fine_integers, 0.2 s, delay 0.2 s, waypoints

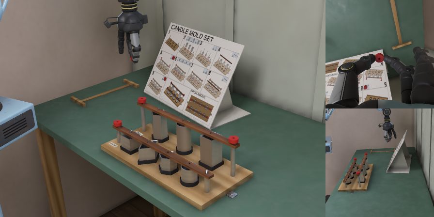R 745 -78 169, 1 -1 -100, 69 72 0, 19, tips 0 -23 175, 30 98 175, 0 19 178, -30 100 174. Base. Camera -624 -1020 719, 77 47 -43, 50 -87 -5
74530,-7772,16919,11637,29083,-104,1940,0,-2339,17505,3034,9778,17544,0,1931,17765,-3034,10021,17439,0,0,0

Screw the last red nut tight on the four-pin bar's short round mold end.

64609,-12081,17511,15490,27399,-190,571,0,-936,17031,3034,9795,17534,0,-351,16854,-3034,10072,17420,19,-4,-10
